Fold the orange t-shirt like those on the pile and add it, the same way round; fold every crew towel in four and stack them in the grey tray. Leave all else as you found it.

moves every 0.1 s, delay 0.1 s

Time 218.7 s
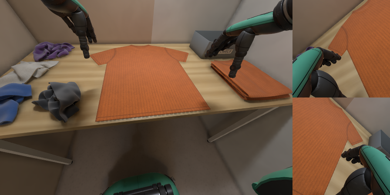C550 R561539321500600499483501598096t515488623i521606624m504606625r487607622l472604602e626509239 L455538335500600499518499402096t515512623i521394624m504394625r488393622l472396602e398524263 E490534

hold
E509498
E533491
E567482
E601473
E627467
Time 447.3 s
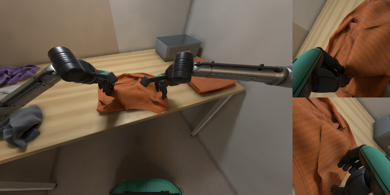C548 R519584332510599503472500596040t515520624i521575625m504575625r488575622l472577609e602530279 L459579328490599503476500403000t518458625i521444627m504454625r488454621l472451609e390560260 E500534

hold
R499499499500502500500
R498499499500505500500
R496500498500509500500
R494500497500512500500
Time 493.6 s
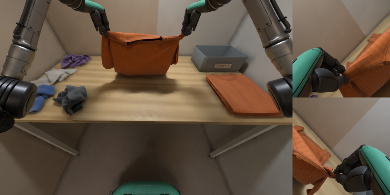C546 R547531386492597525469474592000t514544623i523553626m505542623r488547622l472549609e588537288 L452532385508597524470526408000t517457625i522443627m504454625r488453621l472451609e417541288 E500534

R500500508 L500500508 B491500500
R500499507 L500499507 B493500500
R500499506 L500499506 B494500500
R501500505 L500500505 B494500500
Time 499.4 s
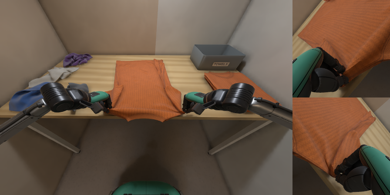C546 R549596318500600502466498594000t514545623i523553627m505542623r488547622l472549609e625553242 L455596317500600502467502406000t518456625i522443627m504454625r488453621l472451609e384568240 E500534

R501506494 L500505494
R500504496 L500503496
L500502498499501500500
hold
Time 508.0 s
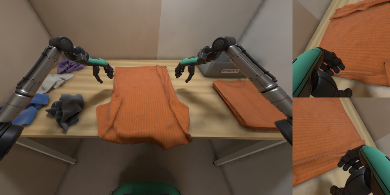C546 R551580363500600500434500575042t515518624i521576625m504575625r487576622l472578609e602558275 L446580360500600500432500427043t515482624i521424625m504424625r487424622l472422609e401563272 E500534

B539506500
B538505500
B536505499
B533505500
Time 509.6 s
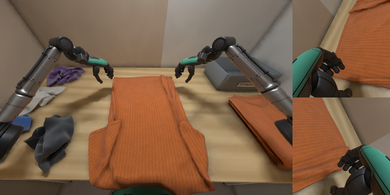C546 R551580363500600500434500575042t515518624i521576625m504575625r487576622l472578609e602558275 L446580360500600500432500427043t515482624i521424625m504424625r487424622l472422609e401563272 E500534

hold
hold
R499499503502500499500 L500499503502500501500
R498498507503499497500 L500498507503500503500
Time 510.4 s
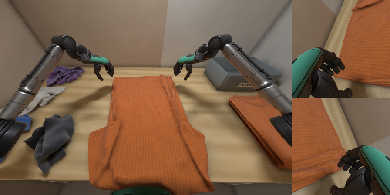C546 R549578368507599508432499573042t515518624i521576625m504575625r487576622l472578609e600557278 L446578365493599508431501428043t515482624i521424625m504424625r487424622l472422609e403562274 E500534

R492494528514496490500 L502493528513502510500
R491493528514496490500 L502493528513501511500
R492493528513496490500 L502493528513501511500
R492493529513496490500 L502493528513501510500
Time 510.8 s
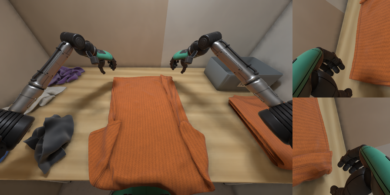C546 R546576381519595527427496568042t515518624i521576625m504575625r487576622l472578609e594555282 L446576378480595525429504430043t515482624i521424625m504424625r487424622l472422609e407560278 E500534

R493494527513497490500 L502494527513502509500
R493495524512497491500 L501495524512502509500
R495496517509497494500 L501496517509501507500
R497497511506498496500 L501497511506500504500
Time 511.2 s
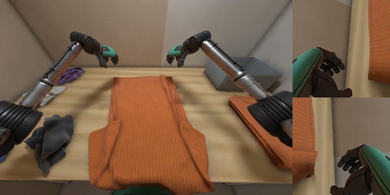C546 R544573393530585543423494564042t515518624i521576625m504575625r487576622l472578609e587553286 L446573389468585541427506432043t515482624i521424625m504424625r487424622l472422609e412558282 E500534

L501498505503500502500
hold
R500500500
hold
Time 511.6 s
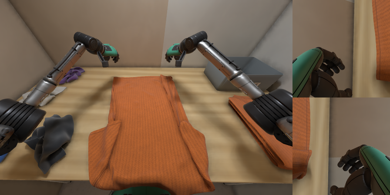C546 R543572396532582548422494562042t515518624i521576625m504575625r487576622l472578609e586553287 L446572393465582546426506433043t515482624i521424625m504424625r487424622l472422609e413558283 E500534

hold
R500501499 L500501500
R500508500e499512501 L500508500e501510501
R500518501e497528503 L500518500e503525503
R500528501499500500500e496541505 L500529501499500500500e503537505
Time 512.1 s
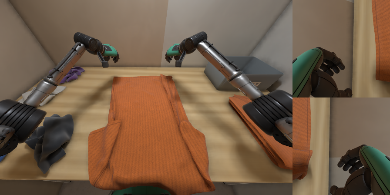C547 R543573395532582548422494562042t515518624i521576625m504575625r487576622l472578609e585553287 L446573392465582546426506433043t515482624i521424625m504424625r487424622l472422609e413558282 E500534

R500529502e497544505 L500530502e502539505
R500526501e498541505 L500525501e501537505
R500518499e498537505 L500517499e500534506
R501507498501500500500e499532507 L500508498e500529507
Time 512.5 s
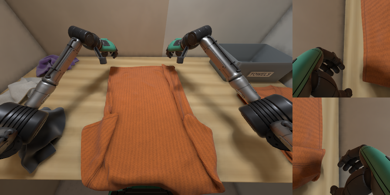C550 R543573390531582547422494562042t515518624i521576625m504575625r487576622l472578609e584557282 L446572386465582545426506433043t515482624i521424625m504424625r487424622l472422609e414561278 E500534

R500498498e498519505 L500499498501500500500e500516505
R500495499 Le501504502
L500494499
hold
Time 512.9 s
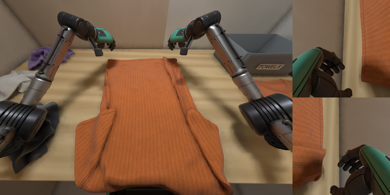C552 R543566386531582548422493562042t515518624i521576625m504575625r487576622l472578609e584560281 L446566383465582546426507433043t515482624i521424625m504424625r487424622l472422609e414562277 E500534

hold
hold
R496501500500500499500i500499500 L500502500500502500500t500499500
R490499498499500497500 L501502500500504500500t500494500i500502500m500502500
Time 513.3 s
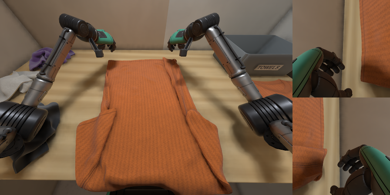C552 R543567387531582548422494562042t515518624i521576625m504575625r487576622l472578609e583560281 L446567383465582546426507433043t515482624i521424625m504424625r487424622l472422609e414562277 E500534

R482500497497500495500 L501504500500506500500t500499500i500501500m500501500
R476502497495500493500 L502507500500508500500
R473505497494499492500 L502511500500510500500
R473505497494499491500 L502512500500512500500
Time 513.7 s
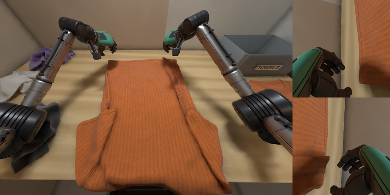C551 R536568386538581544422503562042t515518624i521575625m504575625r487576622l472578609e579558284 L447569384470582549420507440039t515480624i521425625m504425625r487424622l472422609e413563276 E500534

R477507498494499491500 L501514500500512500500
R480509498494500491500 L500514500500512500500
R486511499495500492500 L500516500499510500500
R491513499496500494500 L500517500500508500500
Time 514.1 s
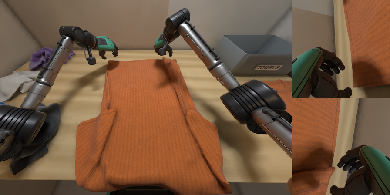C551 R527571385548579538422518561042t515518624i521575625m504575625r487576622l472578609e569554288 L448575384478582554411506455040t515481624i521425625m504425625r487424622l472422609e413564275 E500534

R495517499 L500518500
R497520499 L500518499
R498517500 L500513500
R499511500 L500509500
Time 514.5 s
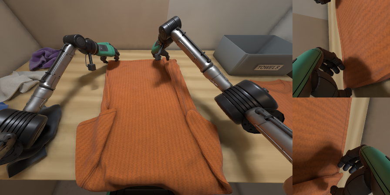C551 R525578384551578535423523560042t515518624i521575625m504575625r487576622l472578609e566554289 L448582384481582555409506459040t515481624i521425625m504425625r487424622l472422609e413566274 E500534

L500504500
R500502499 L500502499
hold
hold
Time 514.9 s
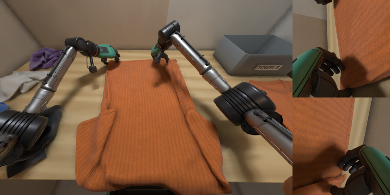C551 R525580384551578536423523560042t515518624i521575625m504575625r487576622l472578609e566556288 L448583384481581555409507459040t514481624i521425625m504425625r487424622l472422609e413567274 E500534

Lt501501500
L500501500e492492501
Li501499501e484483501
Le481478501
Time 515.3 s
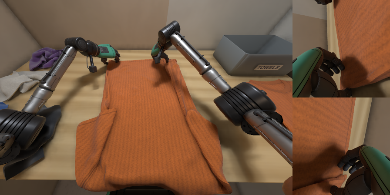C551 R525580384551578536423522560042t515518624i521575625m504575625r487576622l472578609e566556288 L448583384481581555409506459041t515481624i521426625m504425625r487424622l472422609e412566273 E500534

R500499500 L499500500e483478501
Le485478501
Le487477501
Le489477501
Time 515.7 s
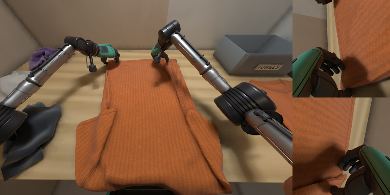C552 R525580384551578536423522560042t515518624i521575625m504575625r487576622l472578609e566556288 L448583384481582555409506459041t515482624i521425626m504425625r487424622l472422609e404557274 E500534

L500500500i500499500e491477501
Le492477502
Le494478502
hold
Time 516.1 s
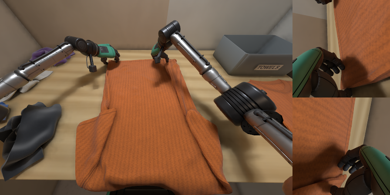C552 R525580384551578536423523560042t515518624i521575625m504575625r487576622l472578609e566556288 L448583384481582554409506459041t515482624i521425626m504425625r487424622l472422609e400548274 E500534

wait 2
Li500500499
hold
Lt500497500i500504500m500504500r500503500l500503500
L501501500t500495500m500505500r500505500l500504500
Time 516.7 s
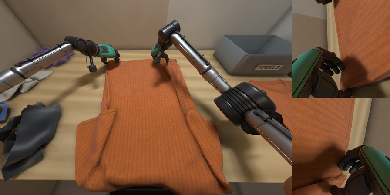C552 R525580384551578536423523560042t515518624i521575625m504575625r487576622l472578609e566556288 L448584384481582554409506459041t515482624i521425625m504425625r487424622l472422609e400545274 E500534

L502501501m500505500r500505500l500504500
L502502501t500496500i500505500m500505500r500505500l500505500
Lt500496500i500505500m500505500r500505500l500505500
L501502501i500505500m500505500r500505500l500505500
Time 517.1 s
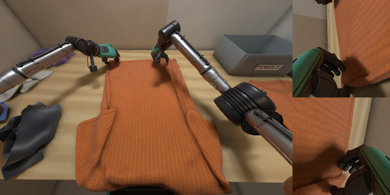C551 R525580384551578536423522560042t515518624i521575625m504575625r487576622l472578609e566556288 L449584384481582554409507459032t515477624i521429625m504431625r487430622l472427609e400545275 E500534

L501502501t500496500i500506500m500505500r500505500l500505500
L502502501500500501500t500496500i501506500m500505500r500505500l500505500
Lt500496500i501506500m500505500r500505500l500506500
L502502501t500496500i501507500m500505500r500505500l500506500
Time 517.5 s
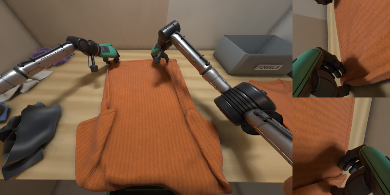C551 R525580384551578536423522560042t515518624i521575625m504575625r487576622l472578609e566556288 L450584385481582555409506459020t515472624i521435626m504438625r487437622l472434609e400545275 E500534

Lt500496500i500507500m500505500r500505500l500506500
L501503501t500496500i500508499m500505500r500505500l500506500
L501503501t499495500i500508499m500506500r500505500l501506500
L501503501t499495500i500508499m500506500r500505500l501506500
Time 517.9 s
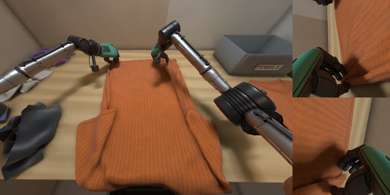C551 R525580384551578536423522560042t515518624i521575625m504575625r487576622l472578609e566556288 L450583385481582555409507459009t516468624i521441626m504444626r487443622l472442610e401545275 E500534

L501503501t500495500i500507500m500506500r500506500l500506500
Lt500495500i500507499m500506499r500506500l500506500
L500503500t500493499i500508498m500505499r500506500
Lt500492499i500505498
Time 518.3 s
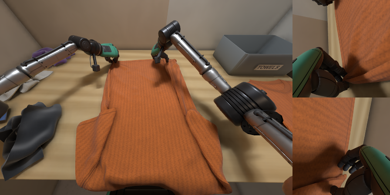C551 R525580384551578536423522560042t515518624i521575625m504575625r487576622l472578609e566556288 L451583386481581555409506459001t515466625i521448626m504450626r487450622l472450610e402545276 E500534

Lt501485495i500509497m501505498
Lt504468487i498518493m501509495
Lt506455475i497525487m502514492
Lt507453472i496527485m501515491
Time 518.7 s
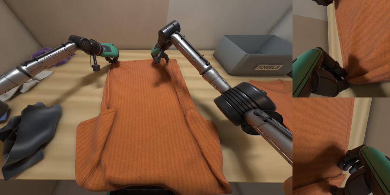C551 R525580384551578536423522560042t515518624i521575625m504575625r487576622l472578609e566556288 L451583386481581555409506459000t515465625i522449626m504451626r487453622l473451610e402545276 E500534

L500504500i495527486
Lm502513492
Lt506454473
Li496528485
Lt506453473
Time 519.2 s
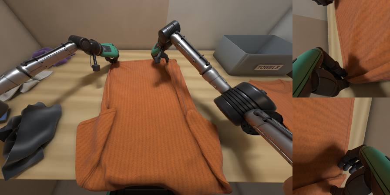C551 R525580384551578536423522560042t515518624i521575625m504575625r487576622l472578609e566556288 L451583386481581555409506459000t515464625i522449626m504452626r487453622l473451610e402545276 E500534

R501500501
R502500501
R505500501500499500500
R509500500
R514500501500499501500
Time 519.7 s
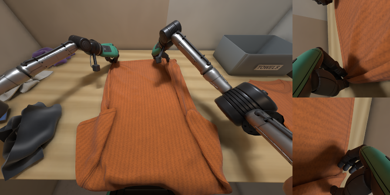C551 R526580385551578536423522559042t515518624i521575625m504575625r487576622l472578609e567556288 L451583386481581555409506459000t515463625i521448626m504452626r487453622l473451610e402545276 E500534

R519501501500499501500
R522500501500499501500
R523500501
R524500502500499501500
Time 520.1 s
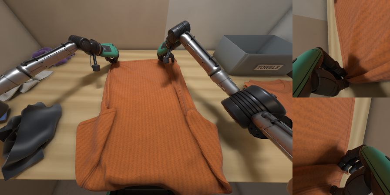C551 R534580385549579537422521558042t515518624i521575625m504575625r487576622l472578609e572557287 L451583386481581555409506459000t515463625i521448626m504452626r487453622l473451610e402545276 E500534

R525501501501498501500
R525501501
R525500501500499501500
R524500502500499501500
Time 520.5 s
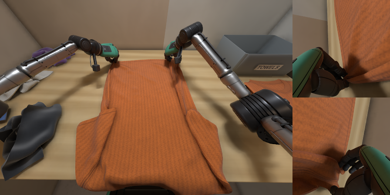C551 R544580385547579539420520557042t515518624i521575625m504575625r487576622l472578609e578559285 L451583386481581555409506459000t515463625i521448626m504452626r487453622l473451610e402545276 E500534

R525500501501499501500
R525501501501498501500
R525501501 Lm501514492
R523500502500499501500
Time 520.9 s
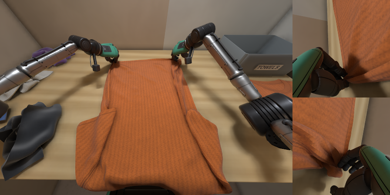C551 R554580386545580541418518555042t515518624i521575625m504575625r487576622l472578609e584559282 L451583386481581555409506459000t515463625i521448626m504452626r487453622l473451610e402545276 E500534

R519500501
R515500501500499500500
R510501501
R506501501
